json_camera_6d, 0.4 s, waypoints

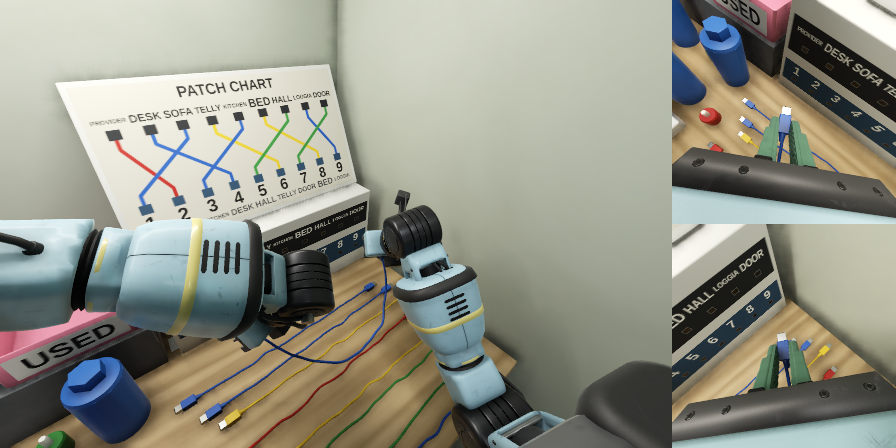R 104 61 651, -8 24 97, 99 -5 9, 15. L -166 173 489, -61 46 65, 43 -49 76, 15. Base. Head -22 34. Camera 602, 0 -83 -56
{"right": {"position": [0.104, 0.061, 0.651], "rotation": [-0.066, -0.970, 0.232, 0.995, -0.046, 0.090], "gripper": 0.015}, "left": {"position": [-0.166, 0.173, 0.489], "rotation": [-0.668, -0.737, -0.102, 0.429, -0.493, 0.757], "gripper": 0.015}, "base": [0.000, 0.000, 0.000], "head": [-0.380, 0.592]}

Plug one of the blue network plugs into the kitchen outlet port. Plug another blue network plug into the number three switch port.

{"right": {"position": [0.043, 0.059, 0.643], "rotation": [-0.336, -0.928, 0.164, 0.887, -0.252, 0.388], "gripper": 0.000}, "left": {"position": [-0.166, 0.140, 0.545], "rotation": [-0.513, -0.855, 0.076, 0.719, -0.380, 0.581], "gripper": 0.000}, "base": [0.000, 0.000, 0.000], "head": [-0.380, 0.592]}
